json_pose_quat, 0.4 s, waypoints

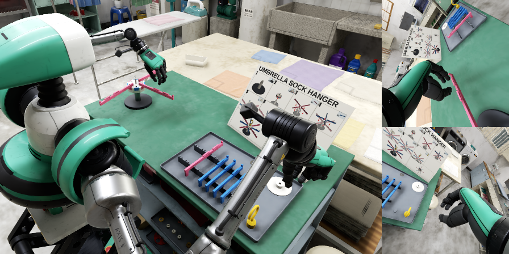R 333 -527 1132, 0 0 -100, 99 -17 0, 17, tips 15 31 125, 24 63 126, 6 63 126, -10 40 66, -21 39 60. L 539 218 1028, 23 3 -97, -14 99 -1, 17, tips 15 -31 124, 23 -63 125, 6 -63 125, -10 -40 66, -22 -38 59. Base. Camera -106 -646 1578, 56 57 -61, 71 -70 0
{"right": {"position": [0.333, -0.527, 1.132], "rotation": [0.000, -0.764, -0.645, 0.000], "gripper": 0.017, "thumb": [0.015, 0.031, 0.125], "index": [0.024, 0.063, 0.126], "middle": [0.006, 0.063, 0.126], "ring": [-0.010, 0.040, 0.066], "little": [-0.021, 0.039, 0.060]}, "left": {"position": [0.539, 0.218, 1.028], "rotation": [0.114, -0.069, 0.991, 0.005], "gripper": 0.017, "thumb": [0.015, -0.031, 0.124], "index": [0.023, -0.063, 0.125], "middle": [0.006, -0.063, 0.125], "ring": [-0.010, -0.040, 0.066], "little": [-0.022, -0.038, 0.059]}, "base": [0.000, 0.000, 0.000]}

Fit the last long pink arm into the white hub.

{"right": {"gripper": 0.018}, "left": {"position": [0.481, 0.057, 1.004], "rotation": [0.068, -0.043, 0.997, 0.002], "ring": [-0.010, -0.041, 0.065], "little": [-0.021, -0.039, 0.059]}}
